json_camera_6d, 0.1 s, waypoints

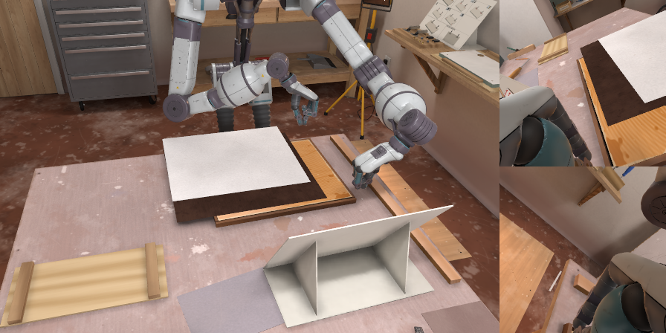R 217 -183 1713, -2 93 36, 100 -1 7, 0, tips 21 46 152, 27 62 154, 9 54 87. L 355 59 1365, -7 73 68, 92 -21 32, 0, tips 21 -48 153, 25 -64 155, 8 -54 85. Base. Camera 1678, 2 -82 -57
{"right": {"position": [0.217, -0.183, 1.713], "rotation": [-0.073, -0.362, 0.929, 0.997, -0.012, 0.074], "gripper": 0.000, "thumb": [0.021, 0.046, 0.152], "index": [0.027, 0.062, 0.154], "middle": [0.009, 0.054, 0.087]}, "left": {"position": [0.355, 0.059, 1.365], "rotation": [-0.381, -0.649, 0.658, 0.922, -0.214, 0.323], "gripper": 0.000, "thumb": [0.021, -0.048, 0.153], "index": [0.025, -0.064, 0.155], "middle": [0.008, -0.054, 0.085]}, "base": [0.000, 0.000, 0.000]}

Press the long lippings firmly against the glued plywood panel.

{"right": {"position": [0.219, -0.166, 1.721], "rotation": [-0.070, -0.364, 0.929, 0.997, -0.012, 0.070], "gripper": 0.000, "thumb": [0.021, 0.049, 0.151], "index": [0.026, 0.065, 0.155], "middle": [0.009, 0.054, 0.086]}, "left": {"position": [0.351, 0.075, 1.374], "rotation": [-0.383, -0.648, 0.658, 0.921, -0.215, 0.324], "gripper": 0.001, "thumb": [0.021, -0.050, 0.152], "index": [0.026, -0.063, 0.154], "middle": [0.008, -0.054, 0.086]}, "base": [0.000, 0.000, 0.000]}
